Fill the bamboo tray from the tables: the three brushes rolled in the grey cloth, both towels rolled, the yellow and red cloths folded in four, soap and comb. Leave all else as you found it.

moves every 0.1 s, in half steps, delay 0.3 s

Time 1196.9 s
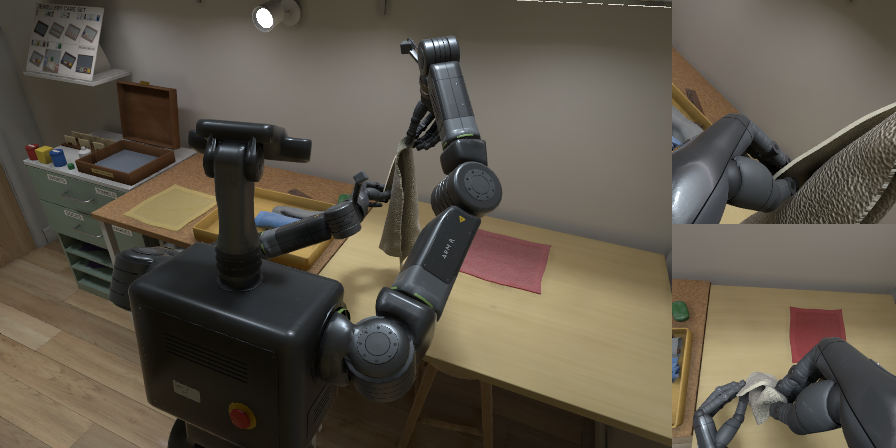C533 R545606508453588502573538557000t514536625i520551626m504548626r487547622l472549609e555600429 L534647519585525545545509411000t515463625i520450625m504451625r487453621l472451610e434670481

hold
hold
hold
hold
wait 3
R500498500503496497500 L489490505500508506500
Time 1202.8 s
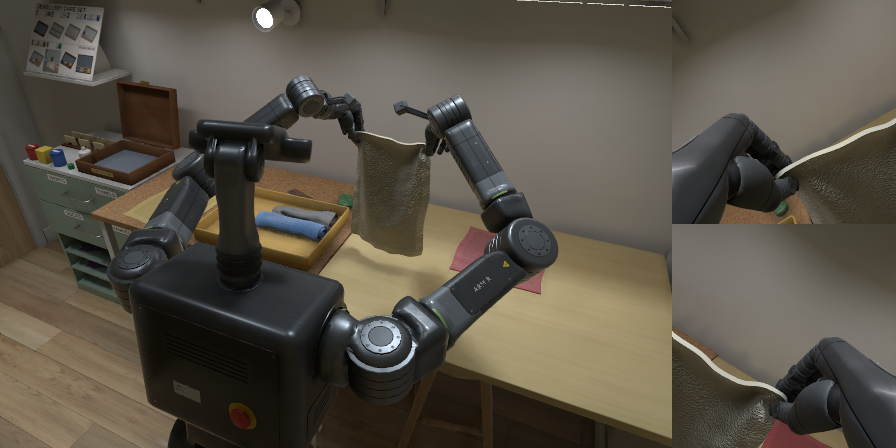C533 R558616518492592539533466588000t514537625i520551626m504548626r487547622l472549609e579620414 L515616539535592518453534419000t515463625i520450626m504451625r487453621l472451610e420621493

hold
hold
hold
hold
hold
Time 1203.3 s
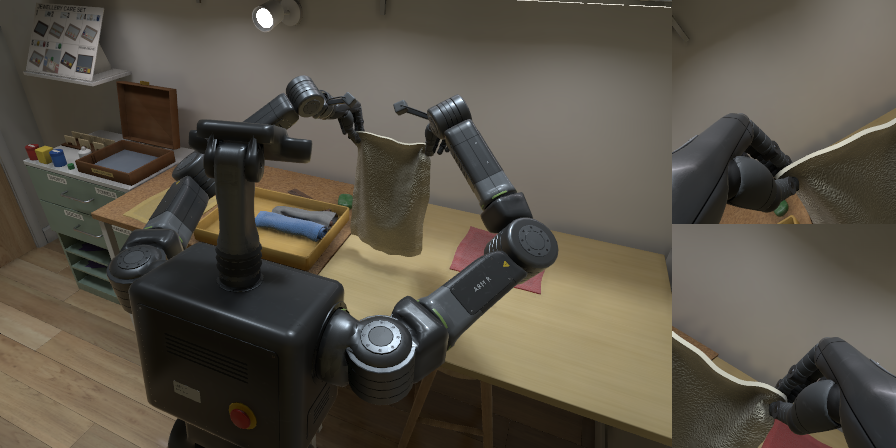C533 R558616518492592539533466588000t514537625i520551626m504548626r487547622l472549609e579620414 L515616539535592518453534419000t515463625i520450626m504451625r487453621l472451610e420621493

hold
hold
hold
hold
hold
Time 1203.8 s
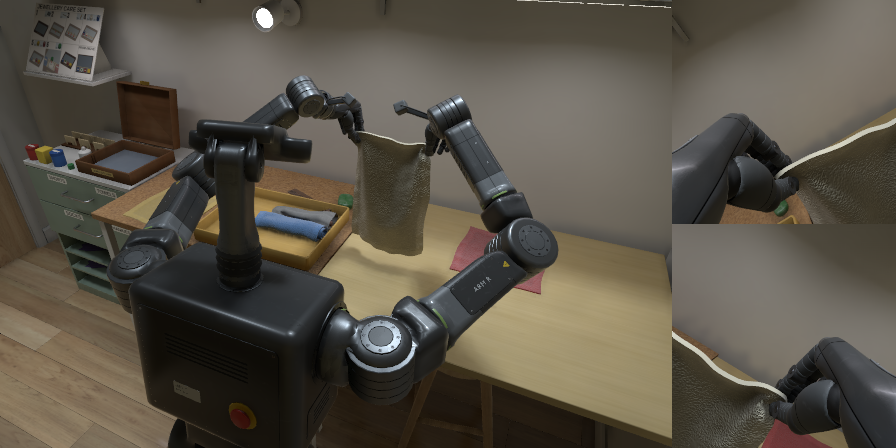C533 R558616518492592539533466588000t514537625i520551626m504548626r487547622l472549609e579620414 L515616539535592518453534419000t515463625i520450626m504451625r487453621l472451610e420621493

hold
hold
hold
hold
hold
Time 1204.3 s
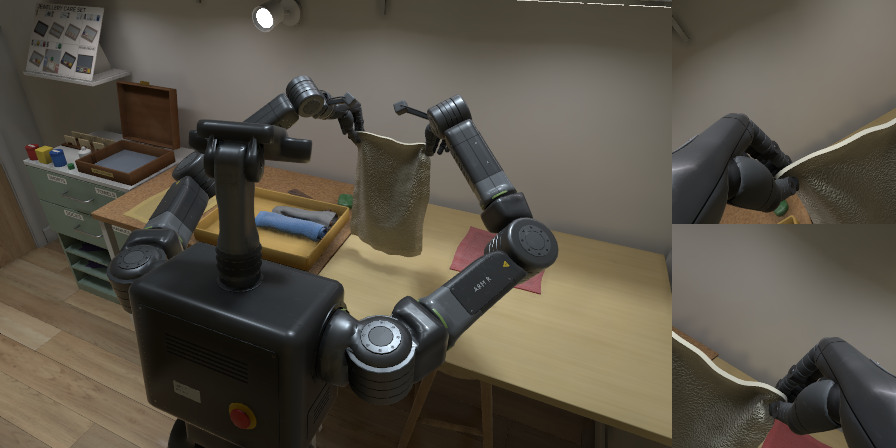C533 R558616518492592539533466588000t514537625i520551626m504548626r487547622l472549609e579620414 L515616539535592518453534419000t515463625i520450626m504451625r487453621l472451610e420621493

hold
hold
hold
hold
hold
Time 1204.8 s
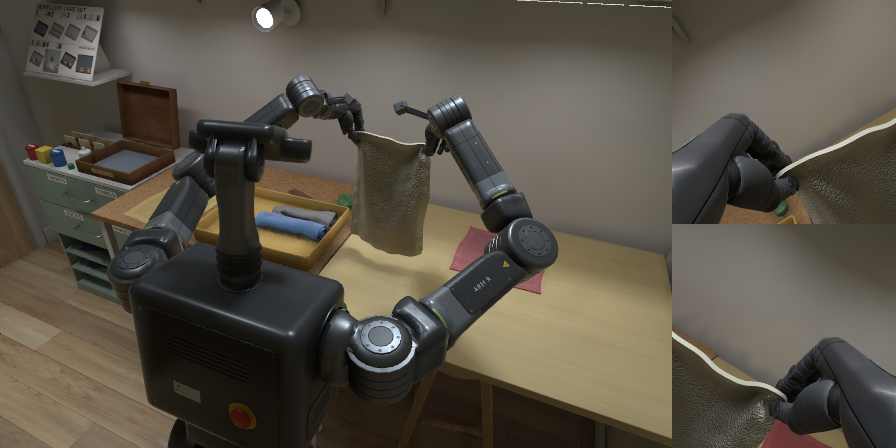C533 R558616518492592539533466588000t514537625i520551626m504548626r487547622l472549609e579620414 L515616539535592518453534419000t515463625i520450626m504451625r487453621l472451610e420621493

R503504505499500498500 L502504506501500502500
R508512514499500496500 L506512515501498504500
R512518522499500496500 L509518520
R512518522499500496500 L509518520503498503500
R513516519499502496500 L507516521
R511514518499502496500 L507516519503500503500
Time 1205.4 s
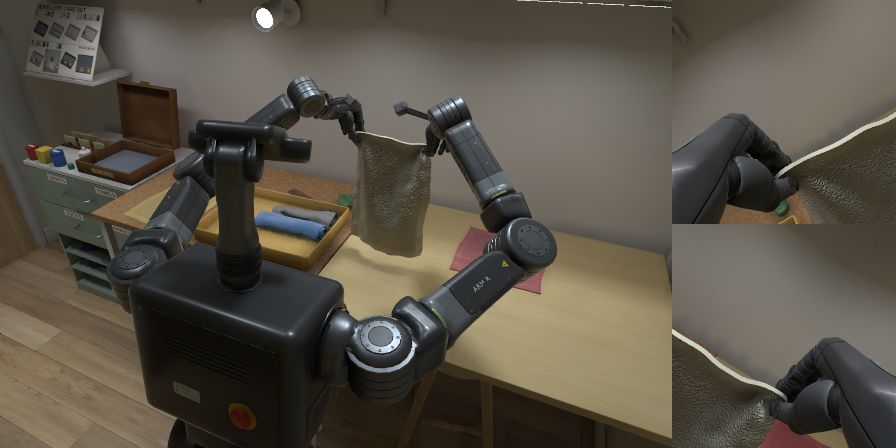C533 R559617520493592538533466588000t514537625i520551626m504548626r487547622l472549609e578621415 L515617540534592519453534419000t515463625i520450626m504451625r487453621l472451610e421621493

R511514518 L507516519
R511516518499500496500 L509516520503498503500
R511516520499500496500 L509516520
R511516518499500496500 L509516518503498503500
R504518509501500498500 L503518510
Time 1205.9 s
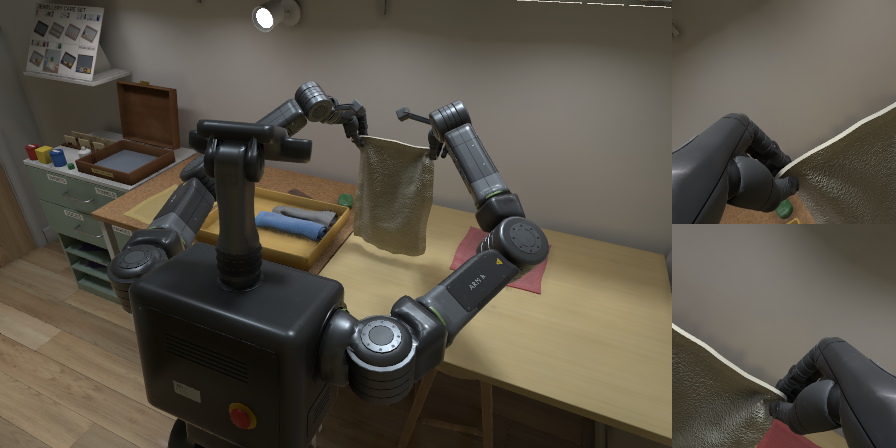C533 R562622525495593537532466588000t514537625i520551626m504548626r487547622l472549609e576622418 L518622546531593520452534419000t515463625i520450626m504451625r487453621l472451610e425622492

R500522500 L498520501502500499500e494508502
R497522495 L495522495
R497520495502500499500 L497522495501500498500
R497524497501500498500 L497524495502500499500
R497524497 L499524496502500499500
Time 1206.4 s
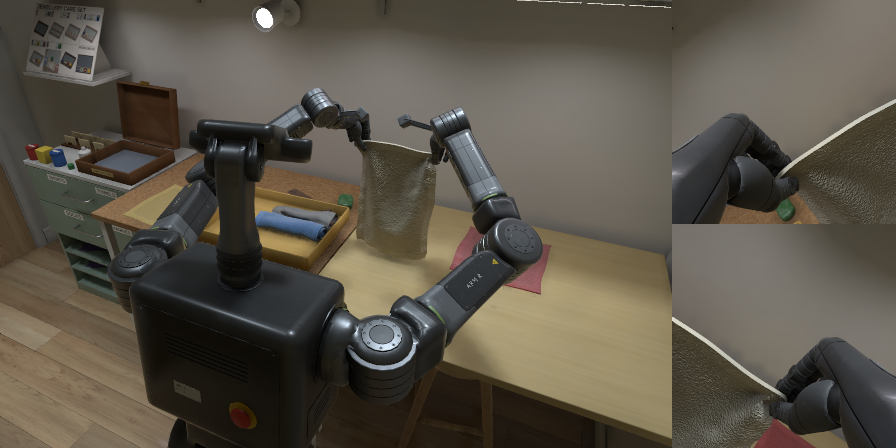C533 R564627529498593537532466588000t514537625i520551626m504548626r487547622l472549609e575624419 L520627550529593522453534419000t515463625i520450626m504451625r487453621l472451610e427624492

R497522497502500499500 L497522497502500499500
R497522495504500499500 L497522495
R498522494 L497522495502500499500
R496524493 L498524492502500499500
R493526487502500499500 L493526487504500499500
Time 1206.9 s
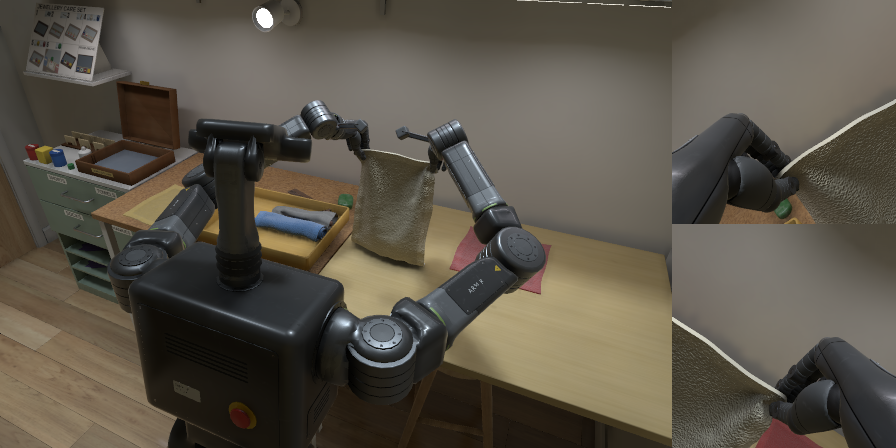C533 R564634528499592538531464588000t514537625i520551626m504548626r487547622l472549609e577629417 L519634549530592524453536419000t515463625i520450626m504451626r487453621l472451610e424629493

R488528478e516516481 L488528478
R485528473502500499500e517516479 L485530473501500498500
R484526471502500499500e515518480 L484528471501500498500
R485528473502500499500e513522478 L485528473
R487530472502500499500e511522481 L485528473502500499500
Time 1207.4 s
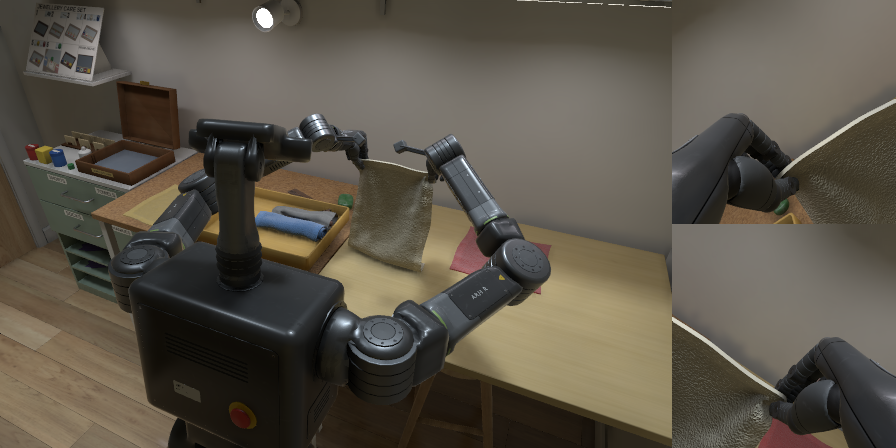C533 R563640526499592540531462587000t514537625i520551626m504548626r487547622l472549609e579633415 L518640547531592525453538420000t515463625i520450626m504451626r487453621l472451610e420633493

R485530473502500499500e511520481 L487530472502500499500
R487530472502500499500 L485530473
R484530471504500499500 L484530471502500499500
R484530469 L484528469504500499500
R481530466501500498500 L483532465e472518497
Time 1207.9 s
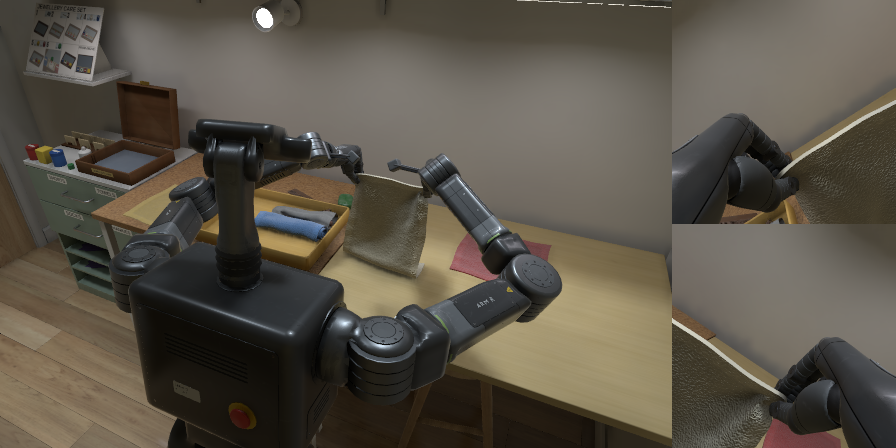C533 R559648520500591542531460586000t514537625i520551626m504548626r487547622l472549609e583637409 L515647540532591527454540421000t515463625i520450626m504451626r487453621l472451610e414639493

R481530466501500498500 L483530465502502499500
R481530466 L481530466502500499500
R483530467502500499500 L483530465502500499500
R483530467504500499500 L483532465501500498500
R483532465 L483532467
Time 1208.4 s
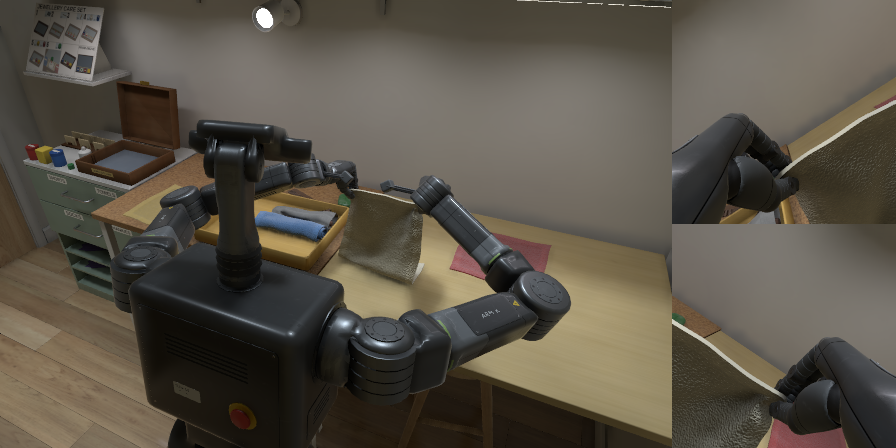C533 R555656512501590544531458585000t514537625i520551626m504548626r487547622l472549609e586643403 L511655533533590529454542422000t515463625i520450626m504451626r487453621l472451610e407644493

R483530465 L481530468504500499500
R481530468502500499500 L483530465
R481530468504498499500e505514478 L483532465504500499500
R483532465 L483530467
R483530465501500498500 L483530465
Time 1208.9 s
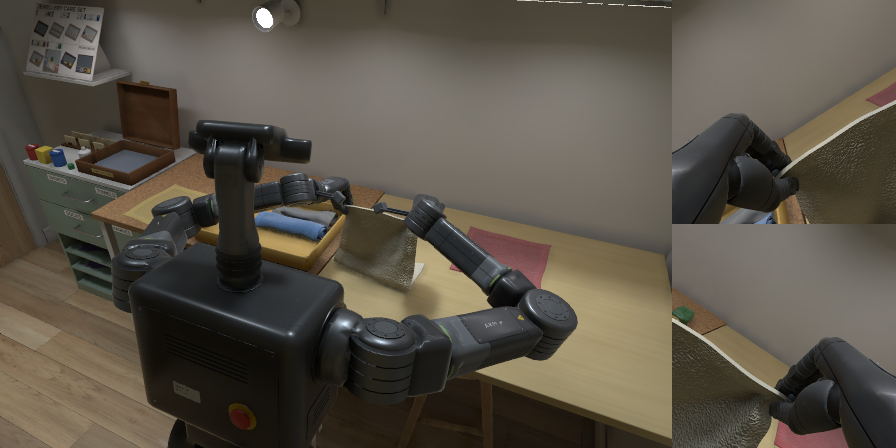C533 R551664504502589546530456584000t514537625i520551626m504548626r487547622l472549609e588649397 L506664524534589531455544423000t515463625i520450626m504451626r487453621l472451610e400651490

R481532466501500498500 L481530466502500499500
R484528469 L481530468
R484528469502500499500 L484528469502500499500e481514490
R484526469 L486528469502500499500e483514492
R484526469502500499500 L484526471
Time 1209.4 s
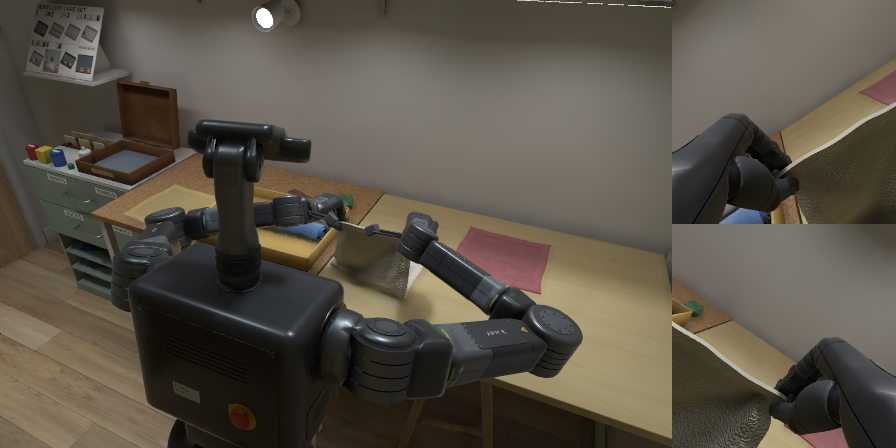C533 R546673496503588548529454584000t515537625i520551626m504548626r487547622l472549609e589654391 L502672517535588533455546424000t515463625i520450626m504451626r487453621l472451610e396657488

R484528471 L484528469
R484526471502500499500 L484524471502500499500
R484526469 L484526469
R484526469 L484528469
R484526469502500499500e498512486 L484528471502500499500
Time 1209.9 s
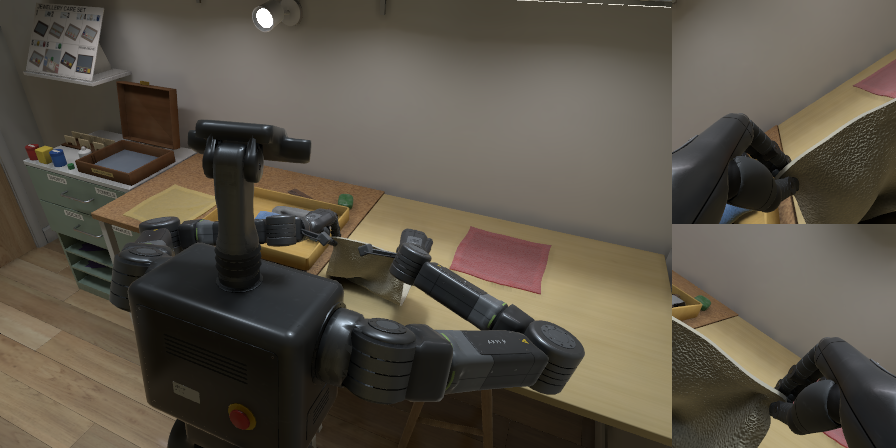C533 R543679489503587549529452583000t515537625i520551626m504549626r487547622l472549609e589657388 L499679510535587534455547424000t515463625i520450626m504451626r487453621l472451610e392660486

R484528471 L486528469
R484528469 L486526471
R484528469 L484526469
R484526469502500499500 L484526471501500498500e484512488
R484526471 L484526469
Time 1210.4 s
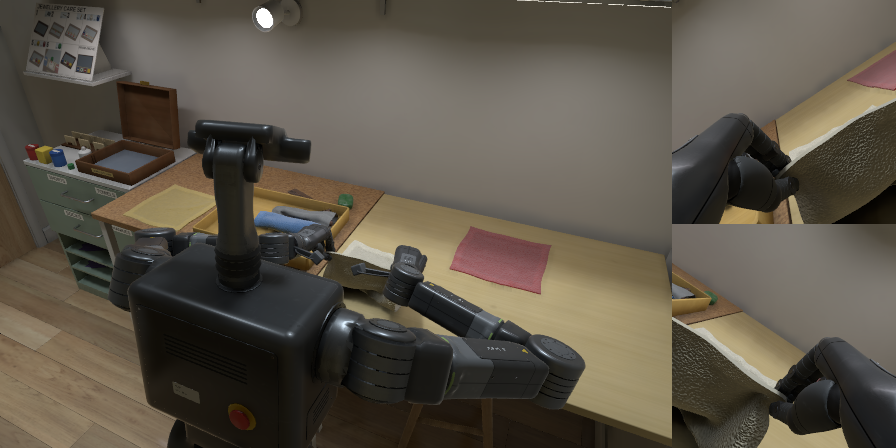C533 R539686482504586550529451582000t515537625i520551626m504549626r487547622l472549609e588661384 L495686503535587535456549425000t515463625i520450626m504451626r487453621l472451610e389665483

R485524473 L487524472
R485520475 L487520474
R488518476 L488518476
R488516476 L488518476
R488516476 L488518476
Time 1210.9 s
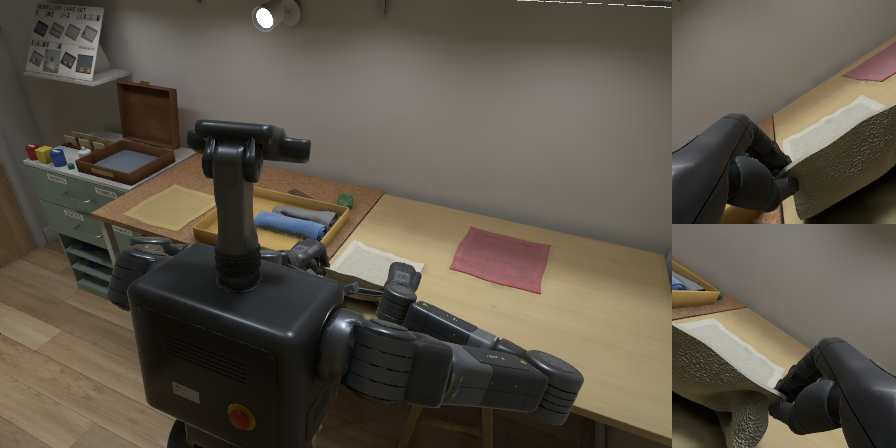C533 R535693475504586551529450582000t515537625i520551626m504549626r487547622l472549609e587666379 L491693496536586536456550425000t515463625i520450626m504451626r487453621l472451610e386669479

R488516476 L488516476
R488518476 L488516476
R488516478e498506492 L488516478
R492510486 L492510486
L496504493
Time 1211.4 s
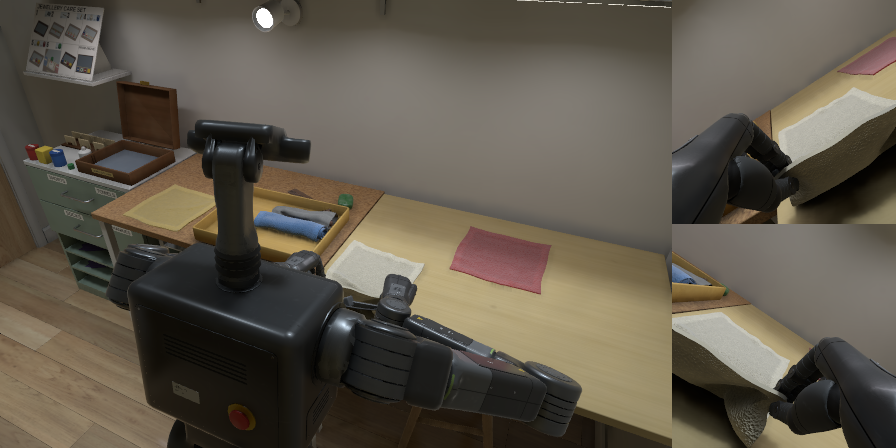C533 R532698470504586551529450582000t515537625i520551626m504549626r487547622l472549609e586669376 L488698490536586536456550425000t515463625i520450626m504451626r487453621l472451610e383672476

hold
hold
hold
hold
hold
L500498500
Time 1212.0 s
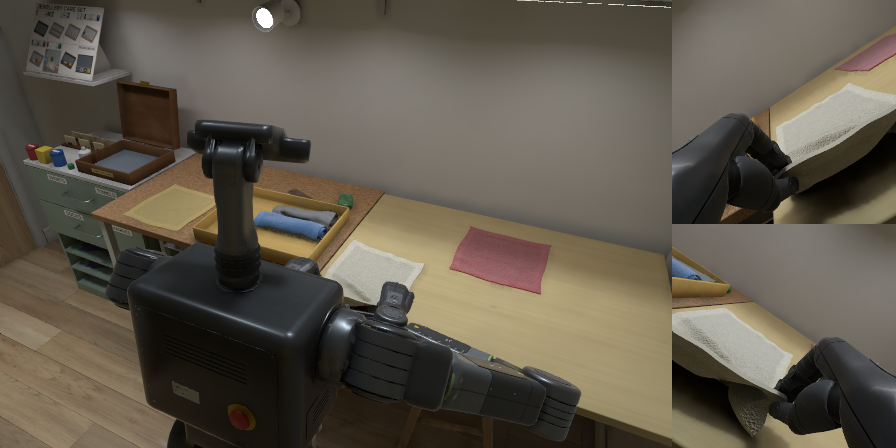C533 R531700467504586551529450582000t515537625i520551626m504549626r487547622l472549609e586670375 L487700488536586536456550425000t515463625i520450626m504451626r487453621l472451610e382674475

R500498500
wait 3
R496498491496500501500 L496498493497500503500
R490500486492500502500 L490500486493500504500
R487500483489500505500 L487500483489500505500
R487500483489500505500 L487502483489500505500
R487500481487500505500 L489500482489502505500e498488507
R487502481487500505500 L487500483489500505500
R487500483489500505500 L487500483487500505500
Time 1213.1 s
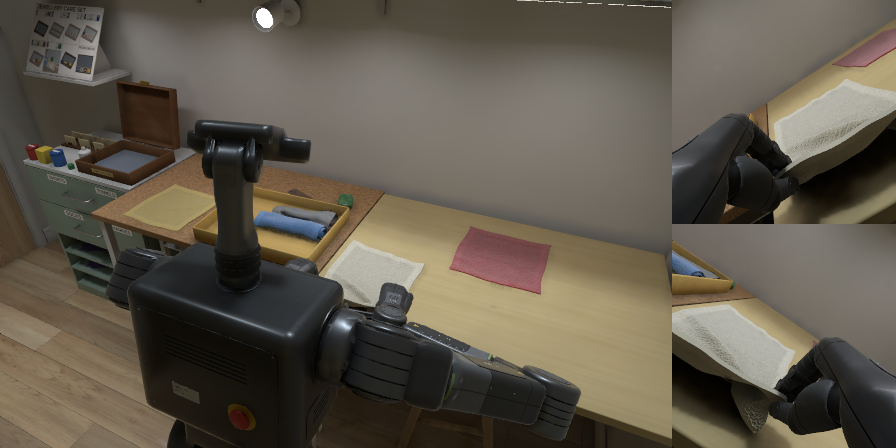C533 R529701465502589546530456584000t515537625i520551626m504548626r487547622l472549609e586670376 L485701485534589531455544423000t515463625i520450626m504451626r487453621l472451610e381673475

R490500484489498505500 L487500483487500505500
R490500484489500505500 L487500483489500505500
R490500484491500504500 L490500484491500504500
R490500484491500504500 L492500484491500504500
R490500484490500503500 L492500486491500504500
